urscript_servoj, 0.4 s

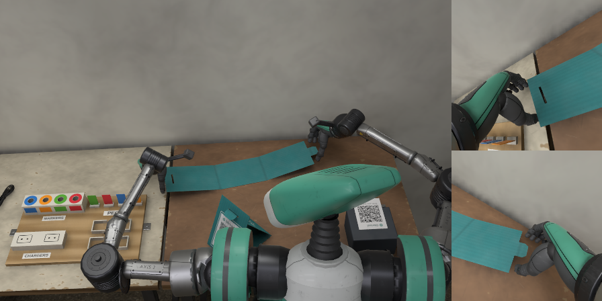R joints 107 28 -82 82 -107 59 -131, 675 1 47, -8 28 -96, 97 23 -1, 70, tips 15 4 124, 21 90 126, 4 90 125, -12 90 122, -28 91 108. L joints -21 82 48 112 61 -70 40, 529 484 32, 1 4 -100, -93 -38 -2, 70, tips 15 -4 124, 21 -89 126, 4 -90 125, -12 -90 122, -27 -89 109. Torso joints 105. Base. Camera -584 77 1247, 71 12 -69, 11 -99 -7
servoj([1.8657, 0.4942, -1.4352, 1.4290, -1.8620, 1.0379, -2.2864]) # right
rq_move(68) # right
set_thumb([0.015, 0.004, 0.124]) # right
set_index([0.021, 0.090, 0.126]) # right
set_middle([0.004, 0.090, 0.125]) # right
set_ring([-0.012, 0.090, 0.122]) # right
set_little([-0.028, 0.091, 0.108]) # right
servoj([-0.3706, 1.4354, 0.8350, 1.9545, 1.0720, -1.2254, 0.7031]) # left
rq_move(69) # left
set_thumb([0.015, -0.004, 0.124]) # left
set_index([0.021, -0.089, 0.126]) # left
set_middle([0.004, -0.090, 0.125]) # left
set_ring([-0.012, -0.090, 0.122]) # left
set_little([-0.027, -0.089, 0.109]) # left
set_torso([0.105])
set_base([0.000, 0.000, 0.0000])

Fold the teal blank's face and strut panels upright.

servoj([1.8397, 0.4886, -1.4486, 1.4369, -1.8932, 1.0042, -2.2618]) # right
rq_move(67) # right
set_middle([0.004, 0.091, 0.125]) # right
set_ring([-0.012, 0.091, 0.122]) # right
set_little([-0.028, 0.091, 0.109]) # right
servoj([-0.3890, 1.3134, 0.8994, 1.9039, 1.2819, -1.1211, 0.6152]) # left
rq_move(66) # left
set_thumb([0.015, -0.004, 0.125]) # left
set_index([0.021, -0.089, 0.125]) # left
set_middle([0.004, -0.089, 0.125]) # left
set_little([-0.028, -0.092, 0.108]) # left
set_base([0.000, 0.000, 0.0001])
